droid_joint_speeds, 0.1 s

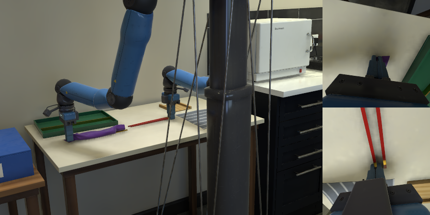R joints 2 0 99 0 -99 -84, 437 -227 13, -1 0 -100, 99 -14 -1, 6. L joints 11 14 83 0 -96 -114, 513 304 19, 0 0 -100, 98 -21 0, 5. Torso joints 722. Base. Camera -956 1025 568, 73 -63 -26, -66 -75 -4

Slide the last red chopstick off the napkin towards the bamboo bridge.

[0.00, 0.00, 0.00, 0.00, 0.00, 0.00, 0.78, 0.00, 0.00, 0.00, 0.00, 0.00, 0.00, 0.66, 0.000, 0.000, 0.000, 0.00]
